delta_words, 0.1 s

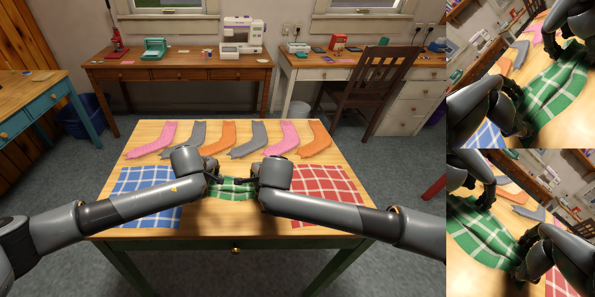R 111 557 437, 0 100 1, 3 -1 100, 44, tips 17 18 123, 26 78 125, 6 80 125, -13 40 65. L -48 557 461, -3 100 2, -31 1 -95, 62, tips 16 -7 124, 27 -87 124, 6 -84 124, -13 -41 62. Base. Head -5 41. Camera 688, 0 66 75, 100 0 0

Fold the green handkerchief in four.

R right 1 down 3 tipaway 0 open 2t500497500i500501500m500501500r500500500 L left 1 down 3 tipaway 0 close 2t500500500i500502500m500499500r500500500 B500500500
